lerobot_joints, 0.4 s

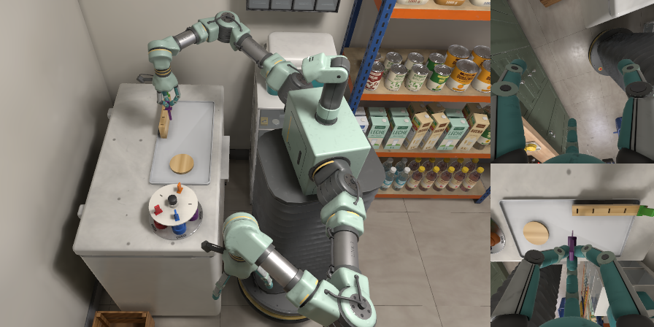R joints 115 61 -113 93 -113 108 -52, 489 -409 222, 0 -1 -100, -67 -75 0, 5, tips 0 -12 146, 8 5 146, -9 5 146. L joints 121 72 -99 122 -117 129 -85, 359 361 289, 0 0 -100, 0 -100 0, 142, tips 0 82 147, 71 -41 147, -71 -41 147. Torso joints 411. Base. Camera 456 731 1275, -15 -59 -79, -98 21 3
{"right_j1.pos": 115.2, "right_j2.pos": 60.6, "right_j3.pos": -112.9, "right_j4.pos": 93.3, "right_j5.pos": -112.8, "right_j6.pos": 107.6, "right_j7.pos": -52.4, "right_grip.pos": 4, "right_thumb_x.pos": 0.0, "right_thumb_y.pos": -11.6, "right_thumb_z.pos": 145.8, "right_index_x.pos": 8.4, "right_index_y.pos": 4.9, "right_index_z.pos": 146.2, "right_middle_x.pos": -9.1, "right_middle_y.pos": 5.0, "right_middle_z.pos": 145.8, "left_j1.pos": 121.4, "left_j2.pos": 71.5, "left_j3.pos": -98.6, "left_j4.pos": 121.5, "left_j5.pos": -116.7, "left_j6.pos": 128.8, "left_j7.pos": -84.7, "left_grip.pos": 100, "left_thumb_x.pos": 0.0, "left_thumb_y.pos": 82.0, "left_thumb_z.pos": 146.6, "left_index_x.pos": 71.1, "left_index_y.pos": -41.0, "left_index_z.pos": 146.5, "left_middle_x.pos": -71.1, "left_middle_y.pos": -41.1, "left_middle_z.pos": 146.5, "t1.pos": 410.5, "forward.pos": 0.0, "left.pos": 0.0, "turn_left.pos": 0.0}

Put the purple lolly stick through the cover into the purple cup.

{"right_j1.pos": 112.8, "right_j2.pos": 52.4, "right_j3.pos": -107.1, "right_j4.pos": 103.3, "right_j5.pos": -110.0, "right_j6.pos": 106.4, "right_j7.pos": -33.9, "right_grip.pos": 0, "right_thumb_x.pos": 0.0, "right_thumb_y.pos": -5.1, "right_thumb_z.pos": 142.8, "right_index_x.pos": 0.3, "right_index_y.pos": -1.1, "right_index_z.pos": 141.2, "right_middle_x.pos": -1.8, "right_middle_y.pos": 1.1, "right_middle_z.pos": 141.7, "left_j1.pos": 121.4, "left_j2.pos": 71.6, "left_j3.pos": -98.6, "left_j4.pos": 121.6, "left_j5.pos": -116.6, "left_j6.pos": 128.8, "left_j7.pos": -84.8, "left_grip.pos": 100, "left_thumb_x.pos": 0.0, "left_thumb_y.pos": 82.0, "left_thumb_z.pos": 146.6, "left_index_x.pos": 71.1, "left_index_y.pos": -41.1, "left_index_z.pos": 146.5, "left_middle_x.pos": -71.1, "left_middle_y.pos": -41.0, "left_middle_z.pos": 146.5, "t1.pos": 410.6, "forward.pos": 0.1, "left.pos": 0.0, "turn_left.pos": 0.0}
